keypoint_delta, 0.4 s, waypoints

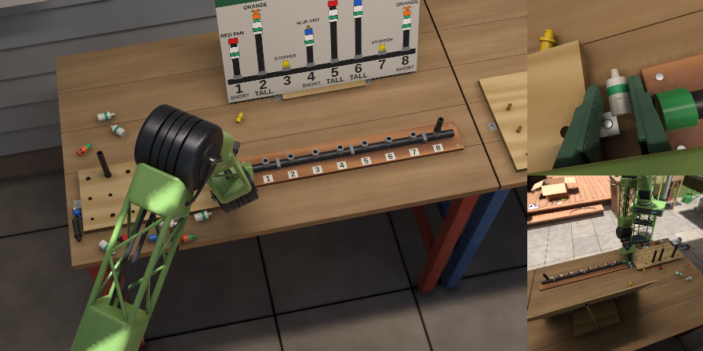R -118 1731 1024, -13 71 69, 98 0 18, 28. Base. Camera 1736, -1 87 50, 100 1 0

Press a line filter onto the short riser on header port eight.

R500500500528500505472500495
